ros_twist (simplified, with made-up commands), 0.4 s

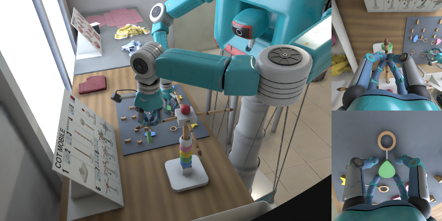R 316 -269 20, -1 0 -100, 80 -60 -1, 51, tips 0 -33 123, 32 0 123, 0 32 123, -33 0 123. L 541 99 302, 5 -13 -99, 54 -83 13, 7, tips 0 10 122, 10 0 122, 0 -11 122, -10 0 122. Base. Camera 706 624 771, -31 -72 -62, -90 43 -6

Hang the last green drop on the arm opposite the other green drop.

right_twist: {linear: {x: 0.000, y: 0.000, z: 0.000}, angular: {x: 0.00, y: 0.00, z: 0.00}}
right_gripper: {position: 0.052}
right_thumb: {thumb_x: 0.000, thumb_y: 0.000, thumb_z: 0.000}
right_index: {index_x: 0.002, index_y: 0.000, index_z: 0.002}
right_middle: {middle_x: 0.000, middle_y: 0.004, middle_z: 0.002}
right_ring: {ring_x: -0.002, ring_y: 0.000, ring_z: 0.002}
left_twist: {linear: {x: -0.095, y: 0.015, z: 0.005}, angular: {x: 0.26, y: 0.06, z: 0.00}}
left_gripper: {position: 0.000}
left_thumb: {thumb_x: 0.000, thumb_y: 0.000, thumb_z: 0.000}
left_index: {index_x: 0.000, index_y: 0.000, index_z: 0.000}
left_middle: {middle_x: 0.000, middle_y: 0.000, middle_z: 0.000}
left_ring: {ring_x: 0.000, ring_y: 0.000, ring_z: 0.000}
cmd_vel: {linear: {x: 0.000, y: 0.000}, angular: {z: 0.000}}
